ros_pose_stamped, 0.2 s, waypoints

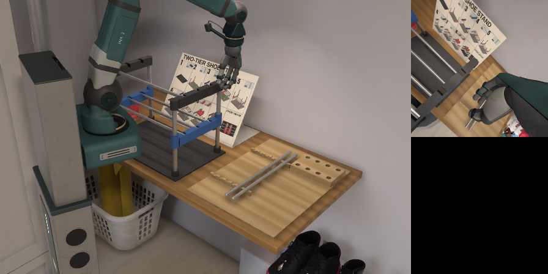R 467 0 338, -57 -22 -79, 74 29 -61, 19, tips 15 30 125, 24 64 126, 7 64 125. Base. Camera -290 -1239 929, 43 76 -48, 88 -48 2
pose: {position: {x: 0.4671, y: 0.0002, z: 0.3380}, orientation: {x: -0.535, y: -0.782, z: 0.264, w: 0.182}}
gripper: {position: 0.0194}
thumb: {thumb_x: 0.0148, thumb_y: 0.0296, thumb_z: 0.1246}
index: {index_x: 0.0236, index_y: 0.0636, index_z: 0.1257}
middle: {middle_x: 0.0066, middle_y: 0.0644, middle_z: 0.1250}
base: {forward: 0.0000, left: 0.0000, turn_left: 0.000}

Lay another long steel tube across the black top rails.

pose: {position: {x: 0.4910, y: -0.0290, z: 0.3163}, orientation: {x: -0.469, y: -0.825, z: 0.275, w: 0.156}}
gripper: {position: 0.0193}
thumb: {thumb_x: 0.0148, thumb_y: 0.0297, thumb_z: 0.1246}
index: {index_x: 0.0236, index_y: 0.0641, index_z: 0.1257}
middle: {middle_x: 0.0066, middle_y: 0.0642, middle_z: 0.1249}
base: {forward: 0.0002, left: 0.0001, turn_left: 0.000}
